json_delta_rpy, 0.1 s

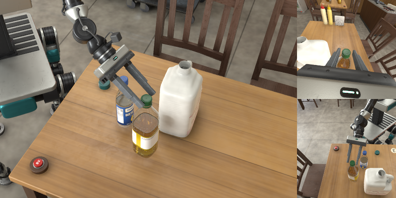R 725 387 279, 70 44 -56, 54 -84 1, 50. Camera 1453 68 1205, -59 27 -76, 39 92 2

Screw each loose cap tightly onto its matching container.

{"arm": {"position": {"x": 0.3, "y": -0.2, "z": -0.3}, "rotation": {"roll": 0.1, "pitch": -0.2, "yaw": 3.9}}}
